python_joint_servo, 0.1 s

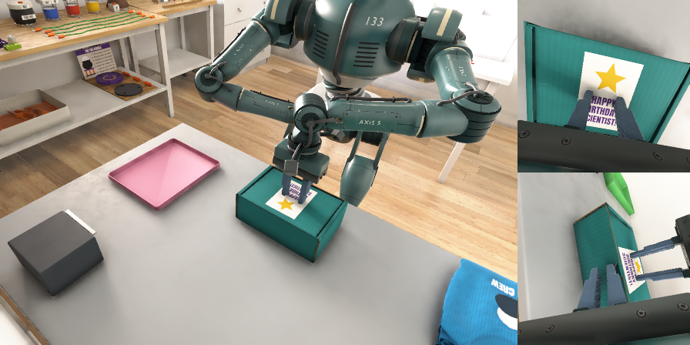R joints 58 21 -107 120 -19 -77 16, 403 57 61, 83 43 -37, 43 -5 90, 11. L joints 84 21 -90 86 83 -86 60, 493 54 91, 3 0 -100, -10 -99 0, 34. Torso joints 313. Base. Camera 1028 227 600, -69 -35 -63, -49 87 6
right.servo_j([1.017, 0.359, -1.863, 2.091, -0.337, -1.348, 0.285])
right.gripper.move(0.011)
left.servo_j([1.465, 0.358, -1.578, 1.501, 1.452, -1.506, 1.043])
left.gripper.move(0.034)
torso.move(0.313)
base.move(0.000, 0.000, 0.000)

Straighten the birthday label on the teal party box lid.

right.servo_j([1.019, 0.359, -1.860, 2.086, -0.334, -1.346, 0.286])
left.servo_j([1.453, 0.386, -1.583, 1.580, 1.455, -1.518, 1.090])
